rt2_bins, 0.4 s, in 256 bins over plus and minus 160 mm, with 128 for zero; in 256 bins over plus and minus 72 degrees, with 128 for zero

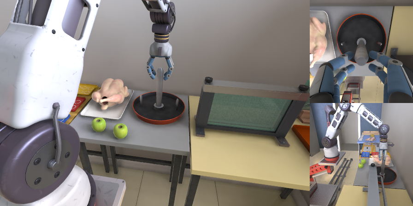R 837 -157 201, 1 0 -100, 3 -100 0, 36, tips 19 -26 146, 18 26 147, -18 26 147, -18 -26 146. Base. Camera 116 -235 520, 83 11 -55, 15 -99 3

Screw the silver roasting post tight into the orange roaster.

0 134 118 128 128 128 212 181 128 128 128 128 128 128 128 128 128 128 128 128 128 128 128
